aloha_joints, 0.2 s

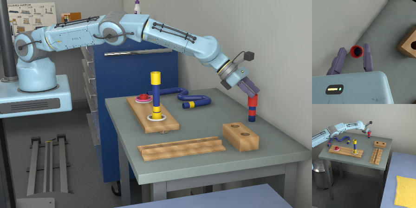R joints 45 73 25 39 -60 29 -153, 728 -542 100, 55 -53 -65, -69 -73 1, 45. Torso joints 504. Base. Camera 141 -1644 461, 23 92 -30, 97 -25 -3
[0.791, 1.282, 0.434, 0.685, -1.051, 0.497, -2.667, 0.62, 0.504, 0.000, 0.000, 0.000]

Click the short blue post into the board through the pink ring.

[0.784, 1.305, 0.418, 0.679, -1.055, 0.474, -2.641, 0.62, 0.504, 0.000, 0.000, 0.000]
